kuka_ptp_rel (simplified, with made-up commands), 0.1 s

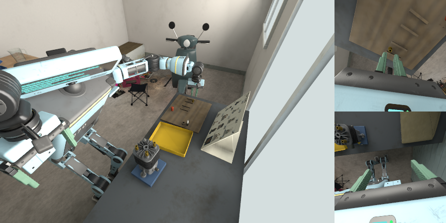R joints 28 131 47 115 -37 99 -130, 336 -272 1125, 0 0 -100, 0 -100 0, 110. L joints 124 63 -91 63 91 -89 -82, 569 562 820, 0 0 -100, -99 -14 0, 19. Torso joints 298. Base. Camera 677 -371 1484, -24 70 -67, 95 33 0

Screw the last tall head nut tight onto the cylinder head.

L: PTP_REL {A1 -0.38, A2 -0.05, A3 -0.01, A4 -0.09, A5 0.00, A6 0.37, A7 -0.04}
